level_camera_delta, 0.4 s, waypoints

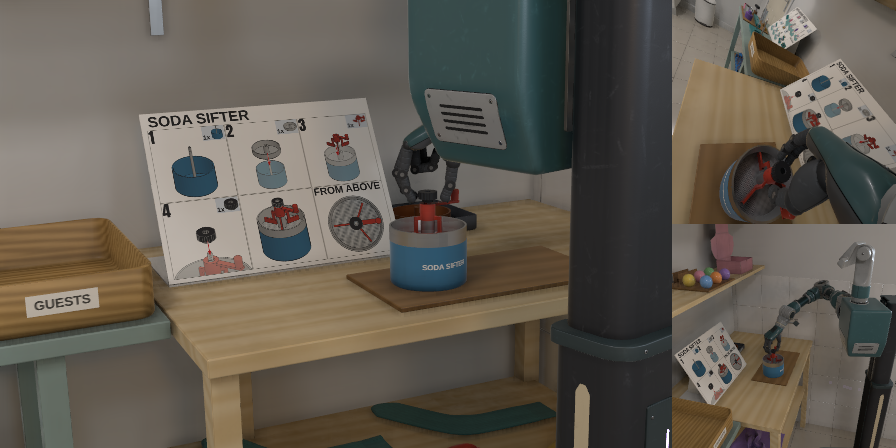R 135 316 1518, 1 100 0, -97 1 25, 36, tips 15 22 125, 23 72 126, 6 72 125, -10 40 66, -21 40 59. Base. Camera 466, -1 23 97, 100 3 0

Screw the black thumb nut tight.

R499499501500434501500t500500500i500501500m500500500r500499499l500499501
